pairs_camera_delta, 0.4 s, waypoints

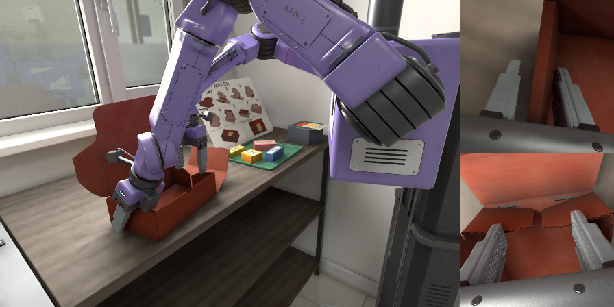R -115 37 787, 3 94 35, 89 13 -44, 70. L -240 157 626, -45 78 42, 50 -16 85, 37. Base. Camera 382, -4 -94 -35

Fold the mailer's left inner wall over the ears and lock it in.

R: position x=-1 y=+7 z=+3 rotation rx=+0.1 ry=+0.1 rz=-0.5 grip=+1 | L: position x=-2 y=+3 z=+2 rotation rx=+3.6 ry=-1.8 rz=+0.3 grip=-15 | base forward=+0 left=+0 turn_left=+0.0
